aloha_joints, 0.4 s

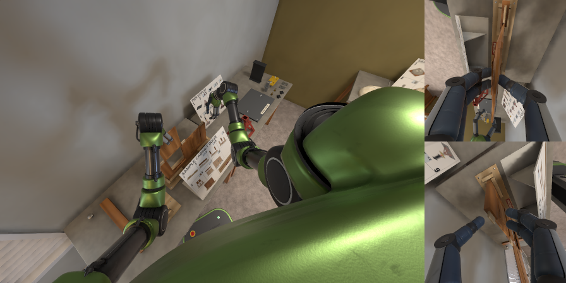R joints 20 27 81 29 -75 165, 657 -329 333, -3 32 -95, -100 -5 1, 36, tips 0 -27 146, 12 26 146, -12 26 146. L joints -29 20 109 -22 -96 -132, 550 -22 419, 2 -22 -98, 92 38 -6, 5, tips 0 11 144, 12 -11 146, -12 -11 145. Torso joints 816. Base. Camera 95 -35 1046, 45 -25 -86, -48 -88 0
[-0.507, 0.344, 1.903, -0.378, -1.677, -2.309, 0.04, 0.000, 0.011, 0.144, 0.012, -0.011, 0.146, -0.012, -0.011, 0.145, 0.343, 0.466, 1.411, 0.508, -1.318, 2.886, 0.28, 0.000, -0.027, 0.146, 0.012, 0.026, 0.146, -0.012, 0.026, 0.146, 0.816, 0.000, 0.000, 0.000]

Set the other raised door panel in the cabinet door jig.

[-0.507, 0.332, 1.896, -0.378, -1.661, -2.301, 0.00, 0.000, -0.016, 0.128, 0.012, 0.014, 0.133, -0.012, 0.013, 0.133, 0.343, 0.466, 1.412, 0.508, -1.318, 2.886, 0.28, 0.000, -0.027, 0.146, 0.012, 0.026, 0.146, -0.012, 0.026, 0.146, 0.816, 0.000, 0.000, 0.000]
